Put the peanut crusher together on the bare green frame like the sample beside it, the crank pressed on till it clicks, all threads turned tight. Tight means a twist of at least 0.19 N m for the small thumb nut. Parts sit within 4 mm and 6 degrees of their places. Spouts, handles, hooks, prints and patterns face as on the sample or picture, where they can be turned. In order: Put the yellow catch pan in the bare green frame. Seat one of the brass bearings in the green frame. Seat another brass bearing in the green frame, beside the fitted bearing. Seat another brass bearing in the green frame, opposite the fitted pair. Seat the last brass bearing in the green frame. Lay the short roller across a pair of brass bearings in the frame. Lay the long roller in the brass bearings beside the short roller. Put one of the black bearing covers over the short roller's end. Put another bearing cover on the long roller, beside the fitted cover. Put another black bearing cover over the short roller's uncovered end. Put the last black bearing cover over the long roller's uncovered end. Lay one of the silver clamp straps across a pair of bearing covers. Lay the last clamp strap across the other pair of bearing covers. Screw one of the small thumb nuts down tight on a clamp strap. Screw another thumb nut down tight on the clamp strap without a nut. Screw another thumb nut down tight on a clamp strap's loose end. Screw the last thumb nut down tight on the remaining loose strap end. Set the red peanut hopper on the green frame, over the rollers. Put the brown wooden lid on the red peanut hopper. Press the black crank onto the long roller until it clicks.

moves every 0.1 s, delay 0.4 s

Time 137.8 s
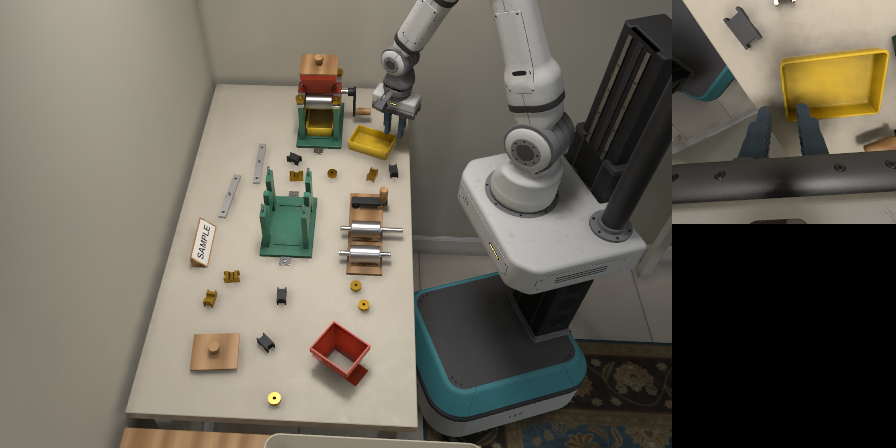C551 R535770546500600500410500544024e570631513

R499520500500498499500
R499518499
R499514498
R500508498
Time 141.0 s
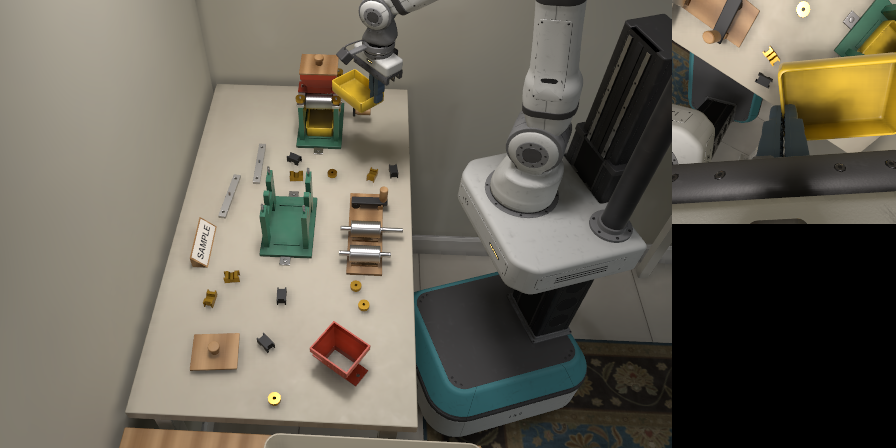C551 R517726524500600501444500583002e591622490

R457509448499515501500
R457512448500516500500
R458516448500516500500
R459520449500515501500
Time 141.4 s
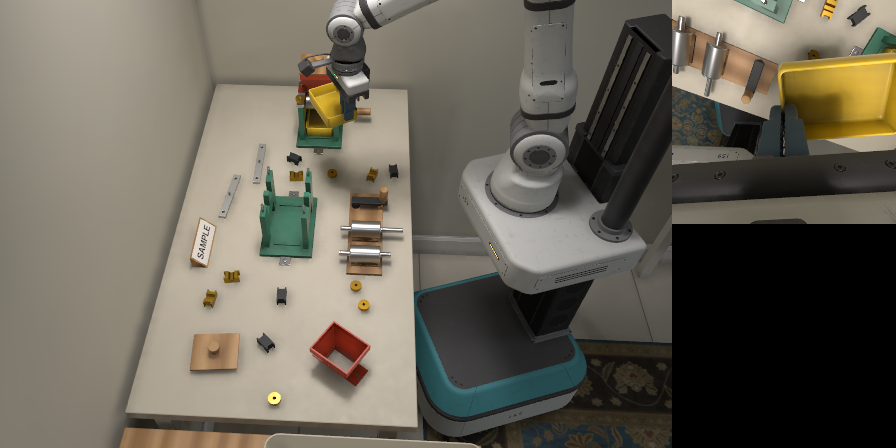C551 R500724503500600501463499593002e581624488

R461524453500515501500
R464528457500514500500
R473530468500511500500
R483529480500508501500
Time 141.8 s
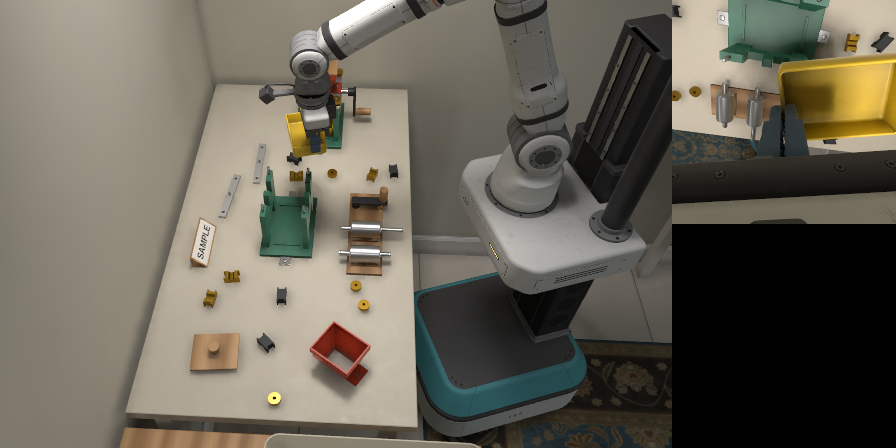C551 R483729482500600501486499599002e565629482

R492522490499506501500
R498513498
R500507501500501500500
hold
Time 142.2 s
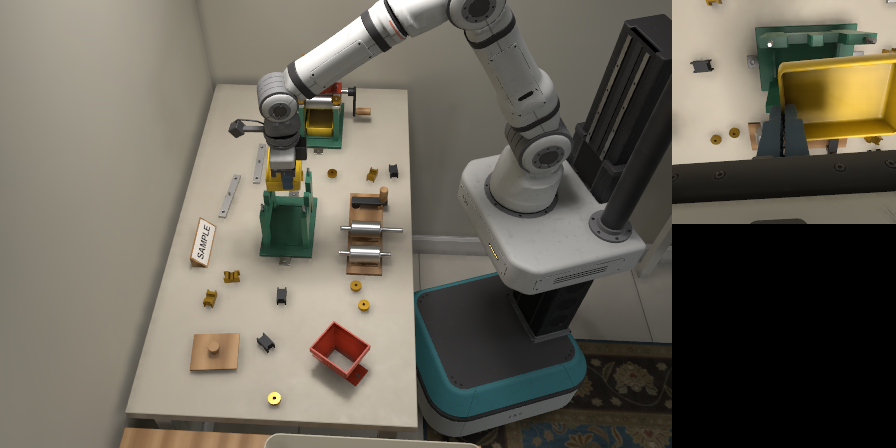C551 R471740467500600501504499600002e551636477

R499503498
hold
hold
hold
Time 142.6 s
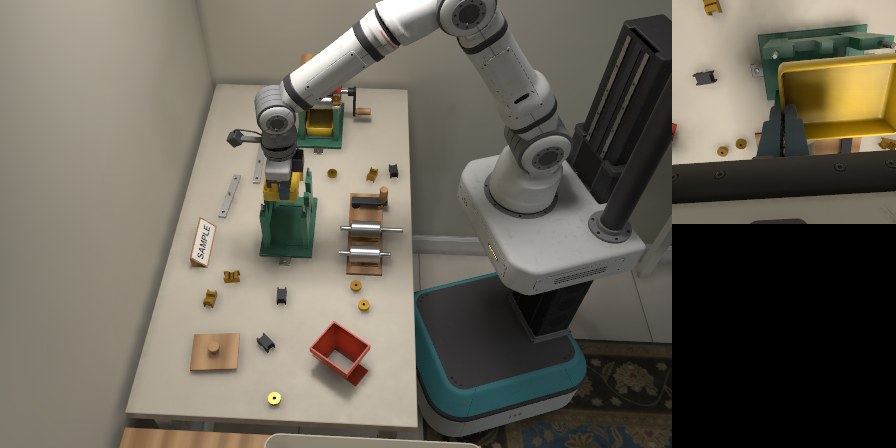C551 R471742468500600500506500600002e550638477

hold
hold
hold
R501502499
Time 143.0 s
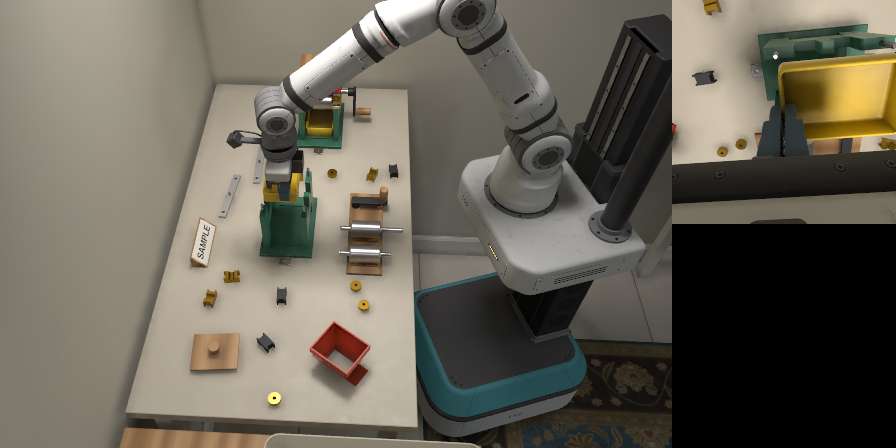C551 R471743467500600500506500600002e550638476

hold
hold
R499501499
hold
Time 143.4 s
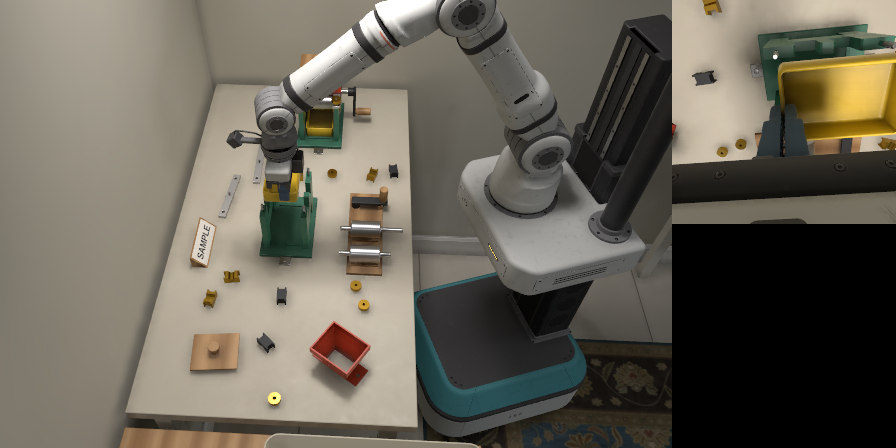C551 R471743468500600500506500600002e550637477

R500503499
R501506498
R501509497
R500510497
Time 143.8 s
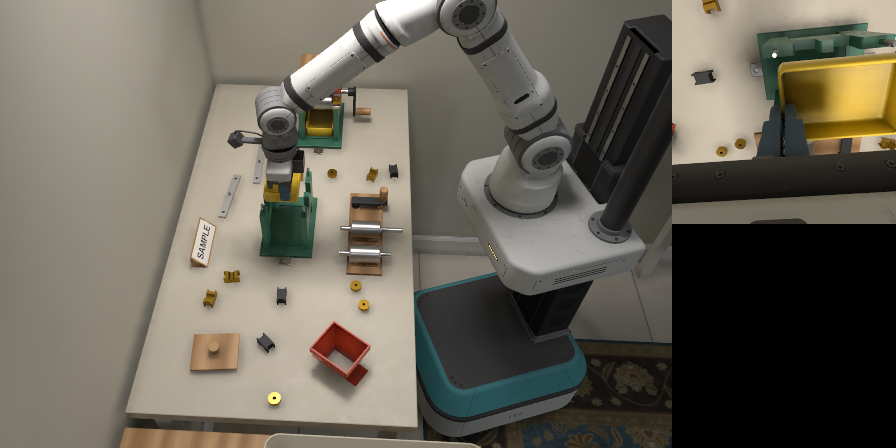C551 R471743468500600500506500600002e550637477

R500514498
R500519499
R500523499
R500525499
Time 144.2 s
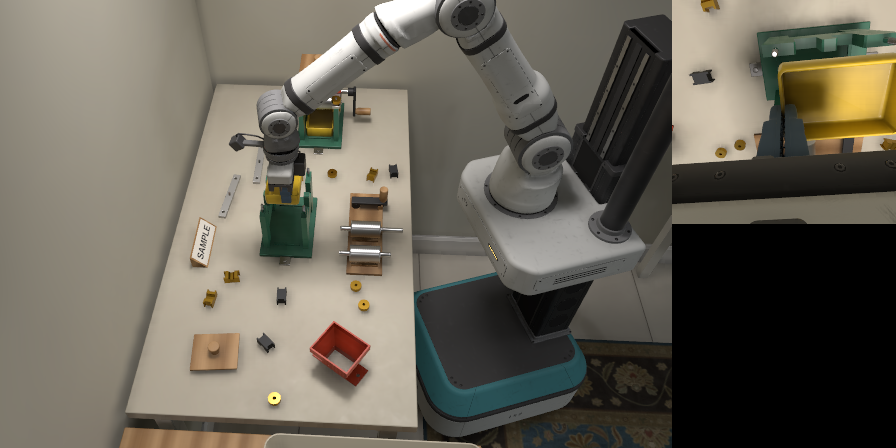C551 R472745467500600500506500600002e549638476

R499526499
R499527499
R500527499
R500526498
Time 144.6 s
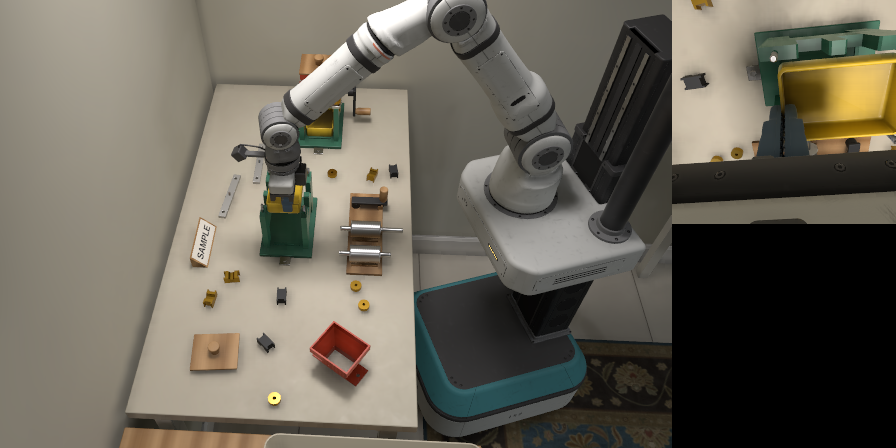C551 R472754467500600500506500600002e545641476

R499526498
R499526499
R500525499
R500521499
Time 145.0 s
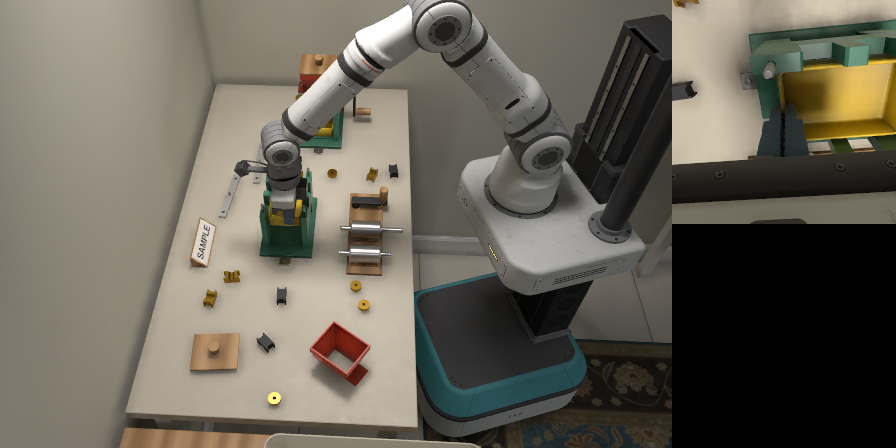C551 R472765467500600500506500600002e540645475

R500516499
R500511499
R499507499
hold
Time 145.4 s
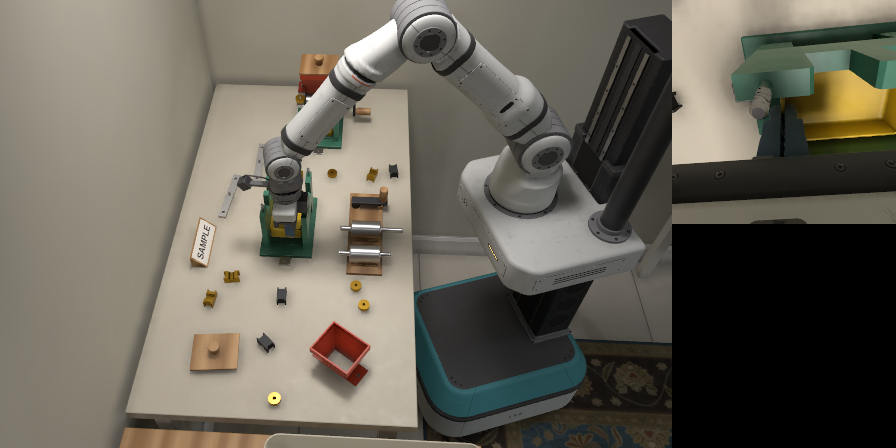C551 R472775467500600500506500600002e535650474

hold
R500502499500500500512
hold
hold
